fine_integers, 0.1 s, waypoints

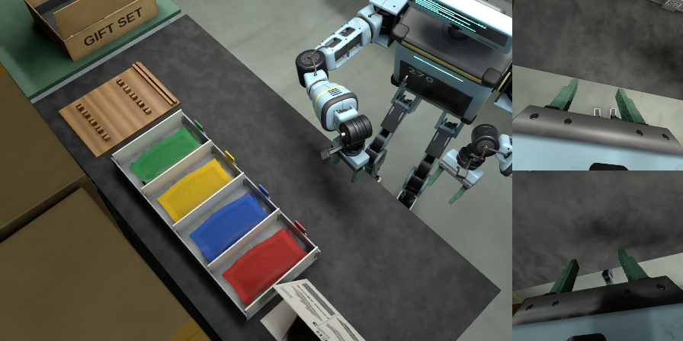R 554 -63 154, 2 4 -100, -27 -96 -4, 72. L 452 210 175, 41 -8 -91, -20 -98 0, 70. Base. Camera 1326 183 1479, -39 -30 -87, -61 79 0
55391,-6280,15360,-30732,4199,-214,7238,45203,20969,17532,30120,-2962,6519,6957,0,0,0

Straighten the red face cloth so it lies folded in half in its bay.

done
